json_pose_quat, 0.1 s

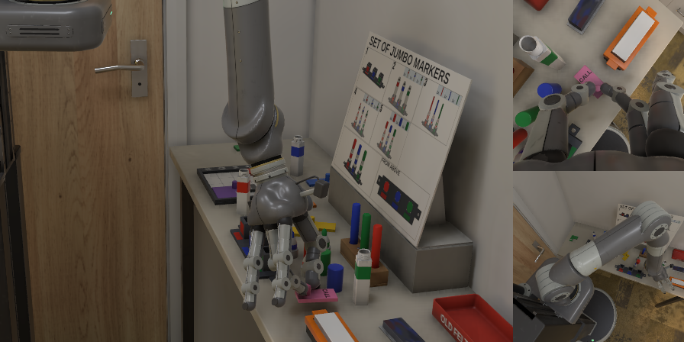R 517 -400 57, 30 -36 -88, -71 -71 5, 7, tips 0 -17 176, 30 105 172, 0 13 178, -30 109 169. Base. Camera 328 -1582 691, 8 93 -35, 100 -8 3
{"arm": {"position": [0.517, -0.400, 0.057], "rotation": [0.115, 0.898, -0.366, 0.217], "gripper": 0.007, "thumb": [0.000, -0.017, 0.176], "index": [0.030, 0.105, 0.172], "middle": [0.000, 0.013, 0.178], "ring": [-0.030, 0.109, 0.169]}, "base": [0.000, 0.000, 0.000]}

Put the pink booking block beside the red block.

{"arm": {"position": [0.515, -0.393, 0.098], "rotation": [0.115, 0.898, -0.366, 0.216], "gripper": 0.000, "thumb": [0.000, -0.007, 0.172], "index": [0.030, 0.108, 0.170], "middle": [0.000, -0.002, 0.171], "ring": [-0.030, 0.105, 0.171]}}
